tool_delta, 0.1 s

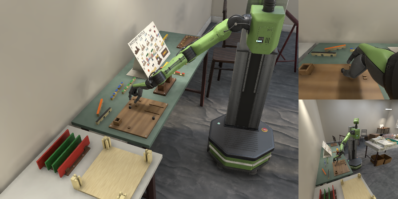R -150 1072 1400, -41 84 -36, -75 -9 66, 15, tips 15 26 124, 15 68 125, 6 44 74, -10 40 66. Base. Camera 1131, -3 61 79, 100 5 0

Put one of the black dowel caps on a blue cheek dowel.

R497509500498500501499t500500500i500500500m500500499r500500500 B500500500
